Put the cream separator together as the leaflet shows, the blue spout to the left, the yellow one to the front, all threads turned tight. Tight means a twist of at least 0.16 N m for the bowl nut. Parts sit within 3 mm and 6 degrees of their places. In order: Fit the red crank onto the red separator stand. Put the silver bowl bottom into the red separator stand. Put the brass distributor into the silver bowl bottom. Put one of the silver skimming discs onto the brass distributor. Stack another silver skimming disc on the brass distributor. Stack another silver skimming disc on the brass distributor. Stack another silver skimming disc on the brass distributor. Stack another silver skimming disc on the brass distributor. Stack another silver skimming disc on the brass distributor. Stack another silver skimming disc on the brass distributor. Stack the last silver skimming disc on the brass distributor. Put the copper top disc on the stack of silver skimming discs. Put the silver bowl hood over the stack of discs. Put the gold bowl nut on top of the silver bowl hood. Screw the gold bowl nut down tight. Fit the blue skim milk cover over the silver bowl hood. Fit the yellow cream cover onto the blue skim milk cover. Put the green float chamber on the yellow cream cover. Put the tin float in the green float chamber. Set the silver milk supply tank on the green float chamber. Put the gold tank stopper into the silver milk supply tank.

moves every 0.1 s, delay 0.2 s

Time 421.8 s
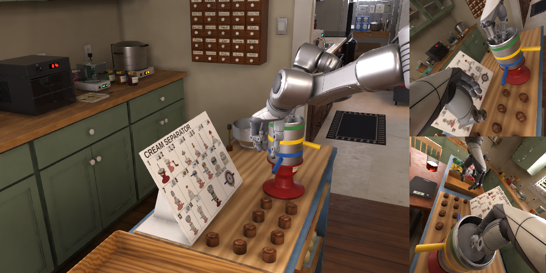C521 R564604546500600500418500443001t516538634i517564636m507547577r489543568e631594621 L541605489500600500543500409039t514477634i526421636m507421635r489457571e588527389

Rt501507498m500500497r500501497
hold
Rt501507498m500500497
hold
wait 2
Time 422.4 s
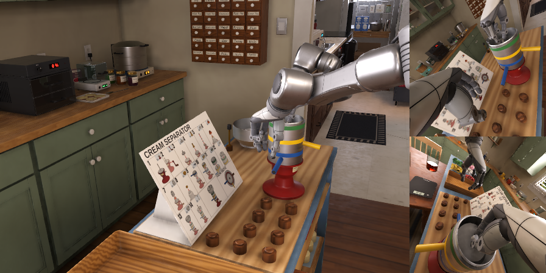C521 R564604546500600500418500443001t516538634i517564636m507547572r489544564e631594621 L541605489500600500543500409039t514477634i526421636m507421635r489457571e588527389

hold
hold
R501500498
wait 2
R501501498
hold
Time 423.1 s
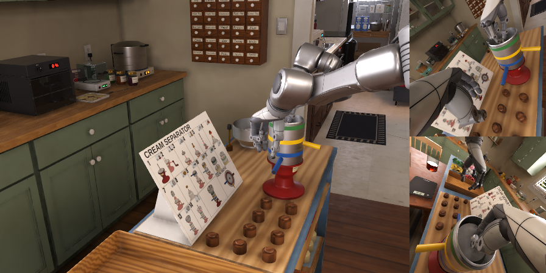C521 R565604546500600500418500443001t516538634i517564636m507547572r489544564e631594621 L541605489500600500543500409039t514477634i526421636m507421635r489457571e588527389

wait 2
Rt500504499i500497499
Rt500501500i500499500
Rt500499500i500501500
Rt500499500
Rt500499500i500501500
Rt500499500i500501500
Rt499495500i499505500m500500501
Rt499494499i499508499m500499503r500499503
Ri499506500m500498504r500499505
